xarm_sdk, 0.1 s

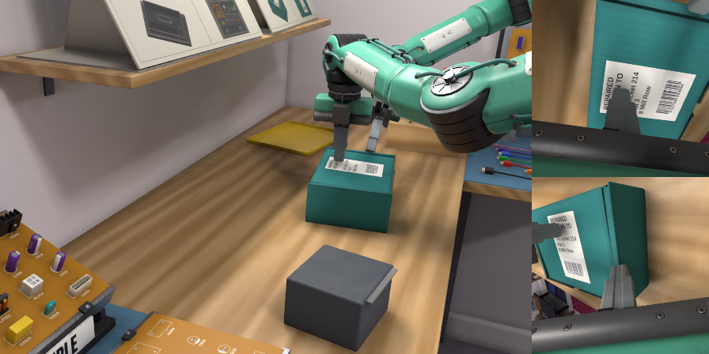R 531 -310 90, 13 58 -80, 4 -81 -58, 0. L 593 -196 101, -1 0 -100, -100 3 1, 0. Base. Camera 525 917 468, 18 -92 -36, -98 -21 5
right.set_servo_cartesian([530.9, -309.5, 89.7, -144.1, -7.7, -2.6])
right.set_gripper_position(0)
left.set_servo_cartesian([592.7, -196.4, 100.7, 179.3, -0.1, -92.0])
left.set_gripper_position(0)
base.move(0.0, 0.0, 0.0)

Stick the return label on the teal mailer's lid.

right.set_servo_cartesian([530.2, -309.5, 77.5, -145.2, -7.8, -2.5])
left.set_servo_cartesian([594.1, -195.8, 88.3, 179.9, 0.0, -92.0])
left.set_gripper_position(4)
